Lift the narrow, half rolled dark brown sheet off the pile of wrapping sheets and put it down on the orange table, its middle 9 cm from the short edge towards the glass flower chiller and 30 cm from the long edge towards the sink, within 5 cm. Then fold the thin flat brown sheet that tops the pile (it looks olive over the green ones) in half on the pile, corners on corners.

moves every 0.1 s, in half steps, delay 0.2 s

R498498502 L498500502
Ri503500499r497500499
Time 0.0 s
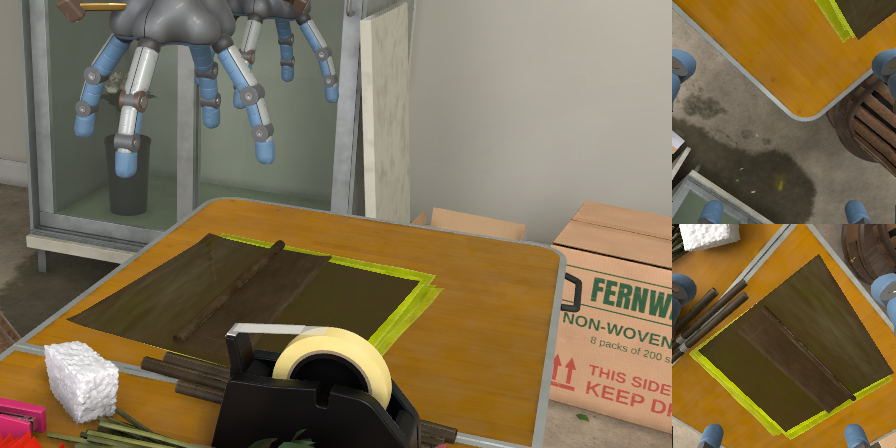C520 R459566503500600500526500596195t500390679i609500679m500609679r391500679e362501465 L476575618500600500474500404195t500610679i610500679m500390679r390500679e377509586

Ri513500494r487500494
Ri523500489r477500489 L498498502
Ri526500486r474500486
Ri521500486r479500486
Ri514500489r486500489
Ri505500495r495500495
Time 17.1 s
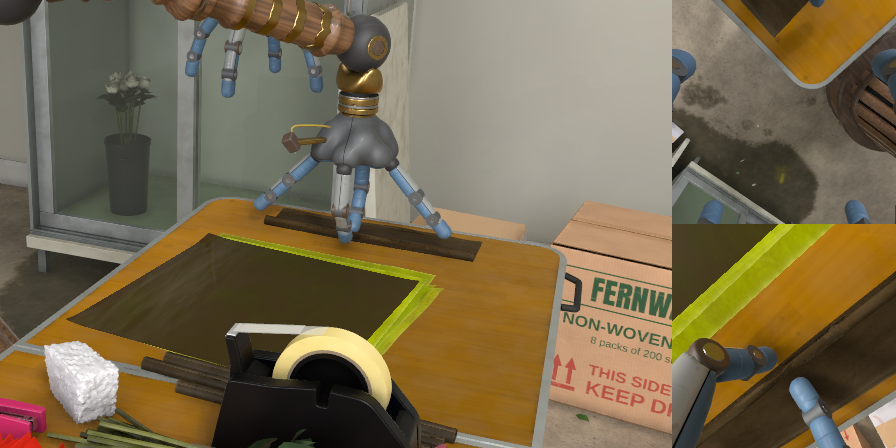C520 R513621587500600499527500596023t500478679i646500658m500521679r354500658e426514541 L469574635500600500474500404195t500610679i610500679m500390679r390500679e383539588

hold
hold
R496474498500502500500t500495500m500505500
R493448493500504500500
R480444468502506500500
R465454444502506502500
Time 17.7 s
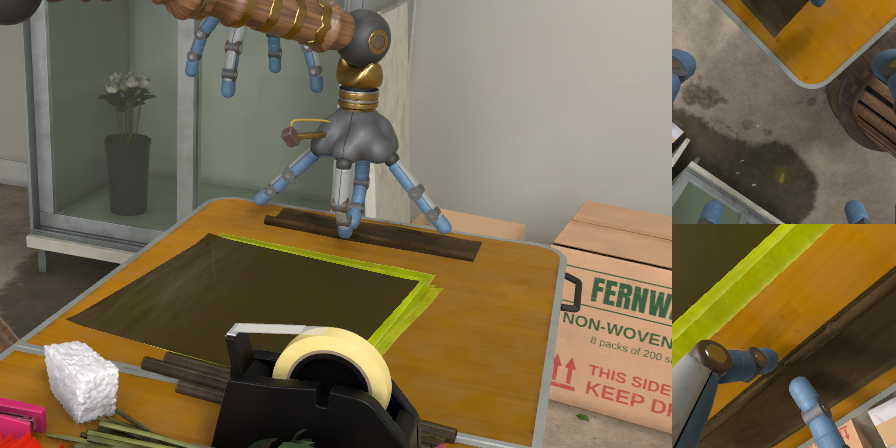C520 R512617587501600499528500596025t500477679i646500658m500522679r354500658e426514539 L469575635500600500474500404195t500610679i610500679m500390679r390500679e383539588

R455474425500506502500
R447492416500506502500e455532413
R445506414500506502500e450532419
R450516419500506502500
R463532444500506502500
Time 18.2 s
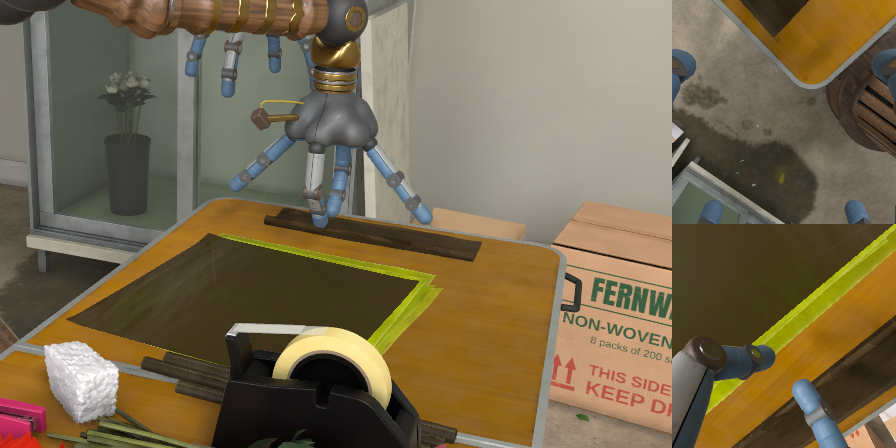C520 R502609570501600500533500594030t500475679i646500658m500525679r354500658e416522515 L469574635500600500474500404195t500610679i610500679m500390679r390500679e383538588

R478544466
R490540485498504502500
R496528498500506500500
R498512502500504500500
R498502500
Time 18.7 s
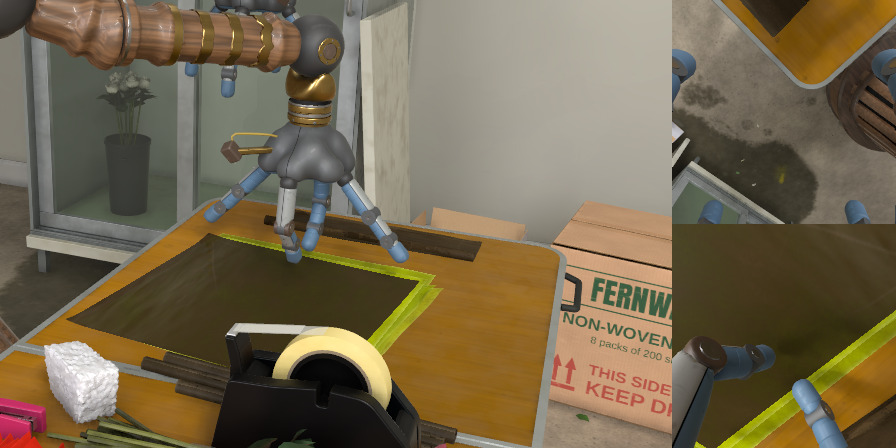C520 R495619558500600500537500593030t500475679i646500658m500525679r354500658e406529506 L469574635500600500474500404195t500610679i610500679m500390679r390500679e383538588

hold
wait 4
R500498502
hold
hold
hold
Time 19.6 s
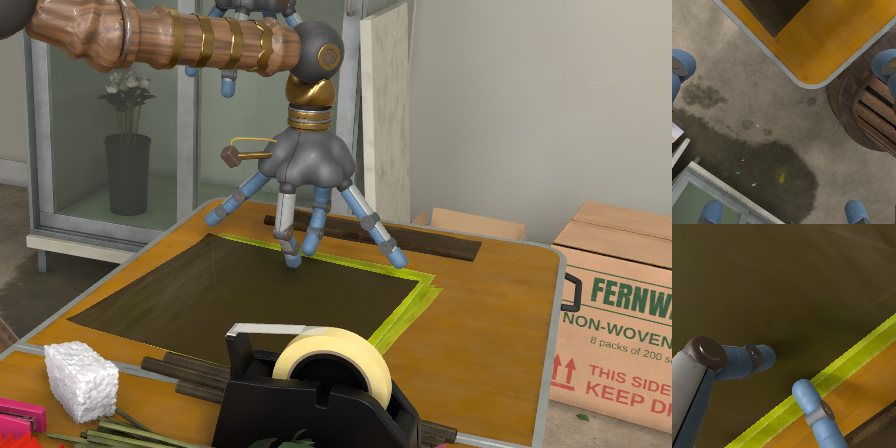C520 R495620558500600500538500592030t500475679i646500658m500525679r354500658e406529507 L469574635500600500474500404195t500610679i610500679m500390679r390500679e383538588

R498502502
R498506504
R498506504498500500500
R498506502
R498504500
R498504500
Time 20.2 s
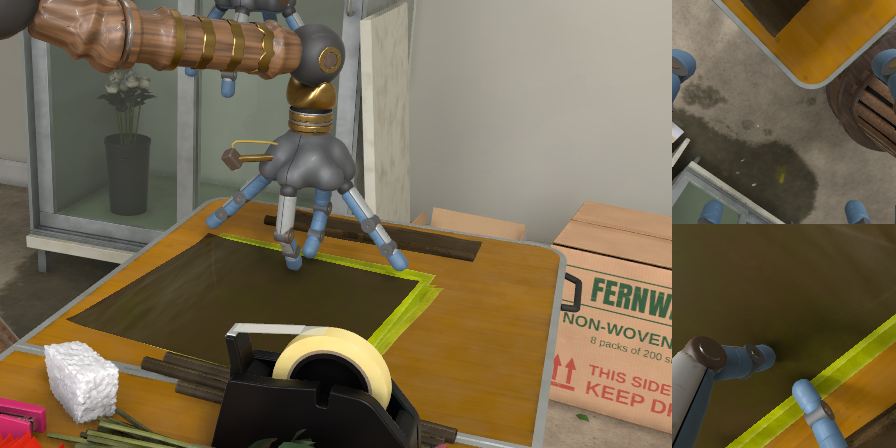C520 R496621559500600500539500592030t500475679i646500658m500525679r354500658e407529508 L469574635500600500474500404195t500610679i610500679m500390679r390500679e383538588

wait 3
Rt500500501
Rm499501501
hold
Rt500499501
Rt500512500m500492500
hold
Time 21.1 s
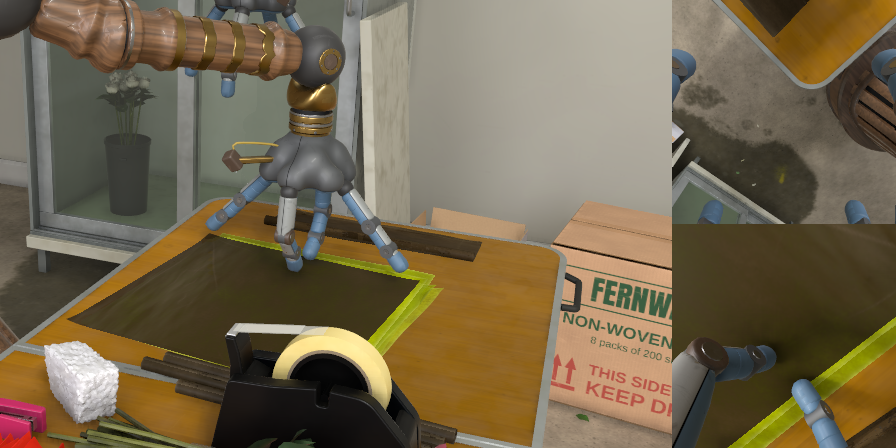C520 R496622559500600500539501592029t500476679i646500658m500525679r354500658e407529509 L469574635500600500474500404195t500610679i610500679m500390679r390500679e383538588

Rt500515498m500492500
Rt500510497m500492499
Rm500491498
Rm500490497
hold
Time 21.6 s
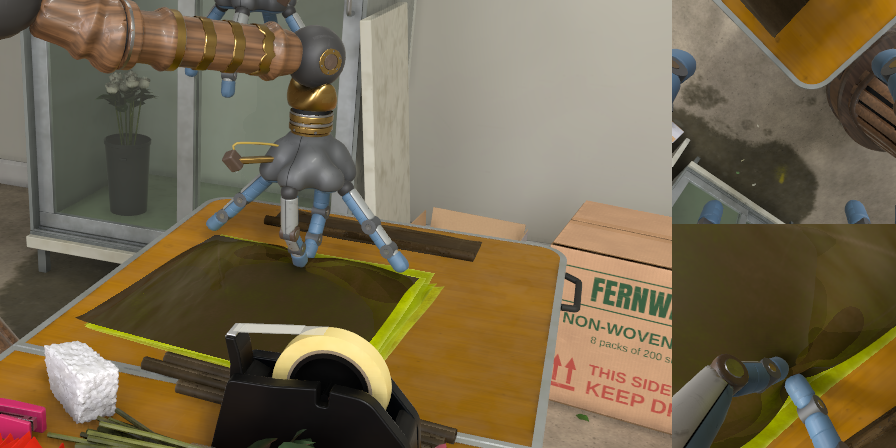C520 R496622559500600500538500592001t500493677i646500658m500514678r354500658e407529509 L469574635500600500474500404195t500610679i610500679m500390679r390500679e383538588

hold
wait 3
R498496500
R496480497
R493460493
R492440487
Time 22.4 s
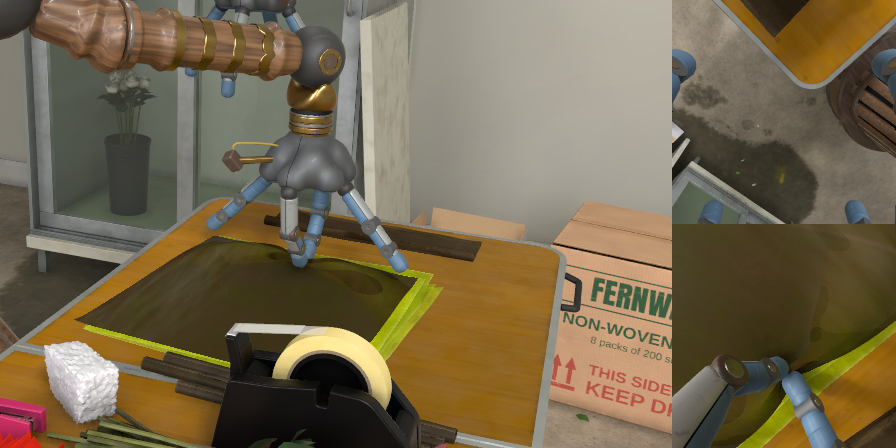C520 R496622559500600500538500592000t500492678i646500658m500511679r354500658e407529508 L469574635500600500474500404195t500610679i610500679m500390679r390500679e383538588

R490426481
R487422473500500500500
R483426464e489488457
R480430454e486488453
R478436448e483490456
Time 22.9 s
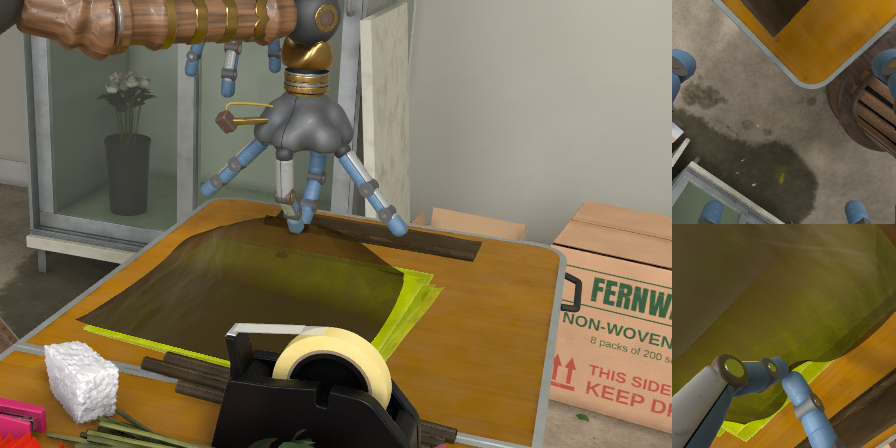C520 R494605555501600500539500592000t500492678i646500658m500511679r354500658e404529500 L469574635500600500474500404195t500610679i610500679m500390679r390500679e383538588

R475446447e479494458
R476458449e477494462
R484476468
hold
hold
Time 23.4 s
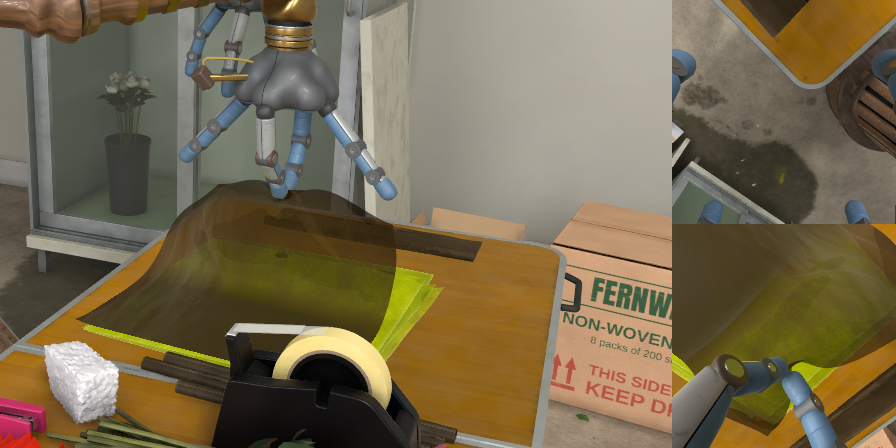C520 R488590541501600500539500592000t500492678i646500658m500511679r354500658e397527488 L469574635500600500474500404195t500610679i610500679m500390679r390500679e383538588

hold
hold
hold
hold
hold
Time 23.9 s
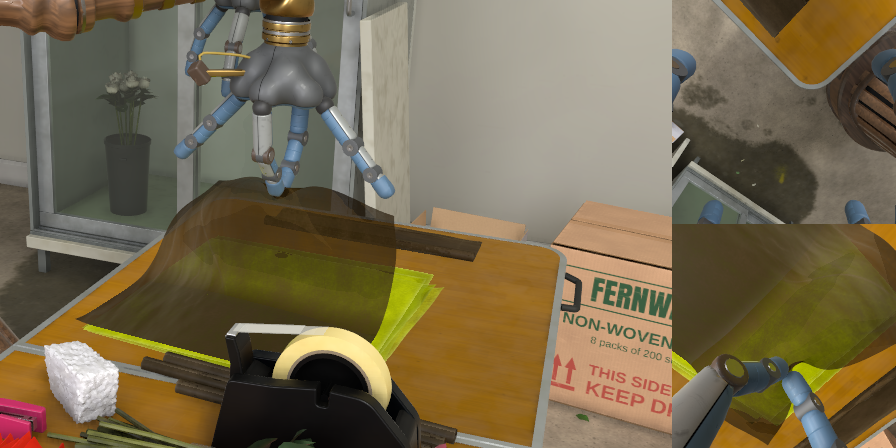C520 R487589539500600500539500592000t500492678i646500658m500511679r354500658e397527487 L469574635500600500474500404195t500610679i610500679m500390679r390500679e383538588

hold
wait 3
R491486475
R483478446
R477482430
R473494427500498500500
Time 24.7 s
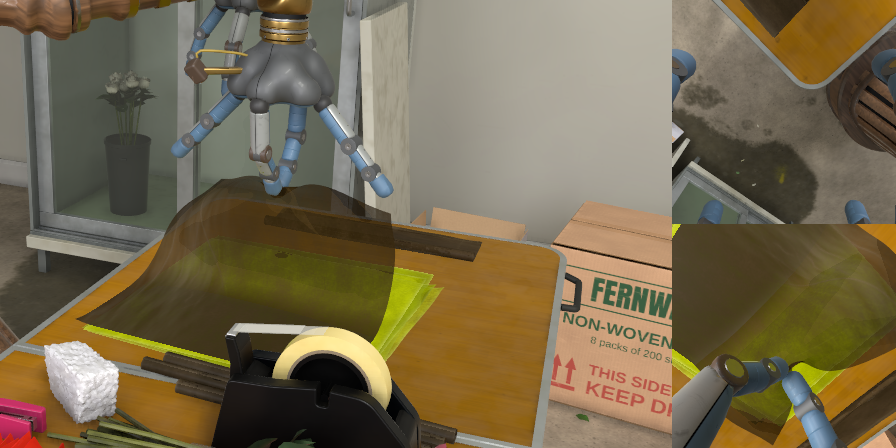C520 R486587535500600500539500592000t500492678i646500658m500511679r354500658e396527486 L469575635500600500474500404195t500610679i610500679m500390679r390500679e383538588

R471510429
R471524431500498500500e460504469
R474534435
R474540437
R475548443
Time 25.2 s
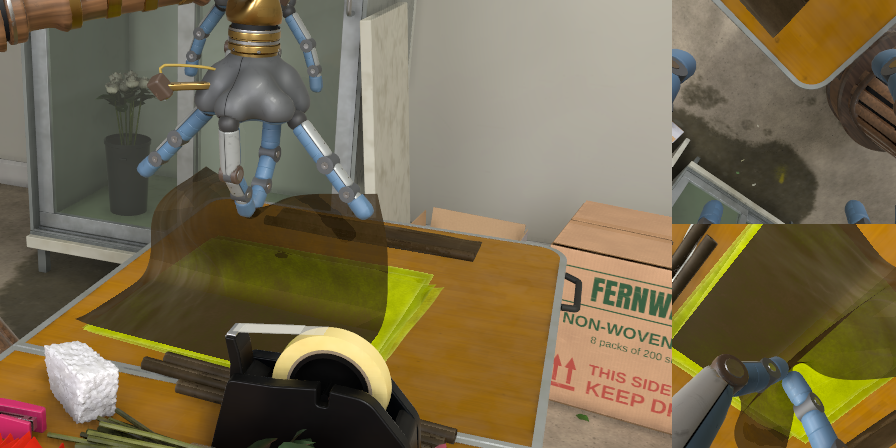C520 R479590515501600500537500593000t500492678i646500658m500511679r354500658e384529476 L469574635500600500474500404195t500610679i610500679m500390679r390500679e383538588

R477550444
R478554448
R478556450
R480554454498498500500
R483548464
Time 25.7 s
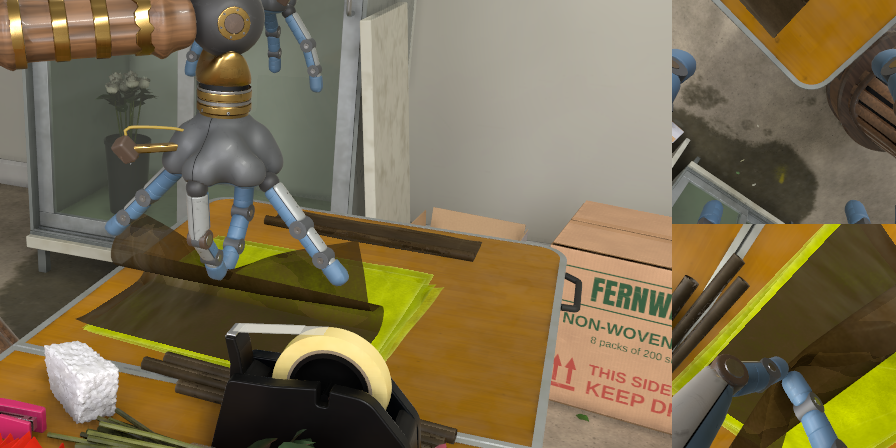C520 R473604499500600500537499593000t500492678i646500658m500511679r354500658e372532473 L469574635500600500474500404195t500610679i610500679m500390679r390500679e383538588

R487538473500500500500
R490526481
R495512491
hold
hold
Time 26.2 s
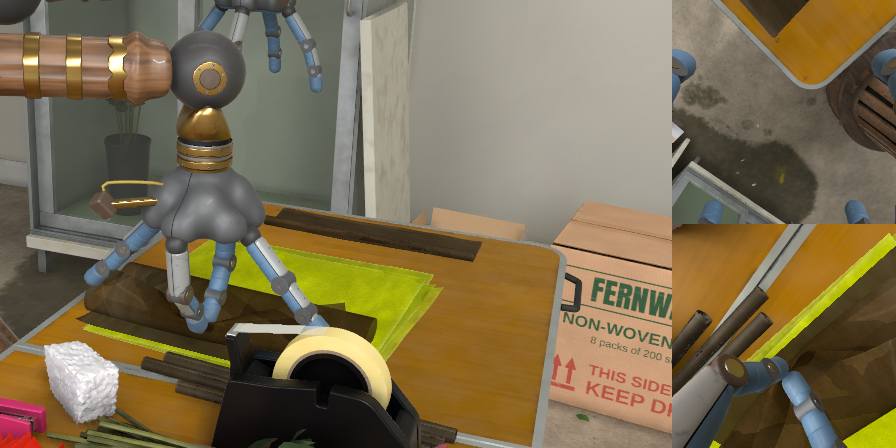C520 R469615490500600501536499593000t500492678i646500658m500511679r354500658e367535473 L469574635500600500474500404195t500610679i610500679m500390679r390500679e383538588

hold
hold
Rt500491501m500506500
Rt500483501m500513500
R498498502t500482501m500515501
Rt500492500m500508501
